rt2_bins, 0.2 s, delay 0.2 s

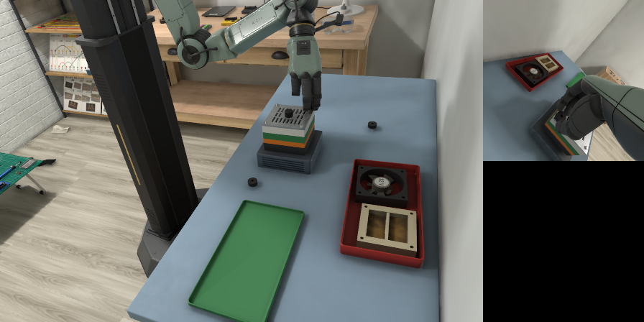R 552 -3 153, 0 0 -100, 39 -92 0, 20, tips 16 36 148, 31 75 149, 8 76 149, -13 52 68. Camera 876 -818 623, -46 66 -60, 86 50 -12

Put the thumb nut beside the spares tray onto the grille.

0 127 127 138 128 128 128 170 129 127 128 128 129 128 128 129 128 128 128 130
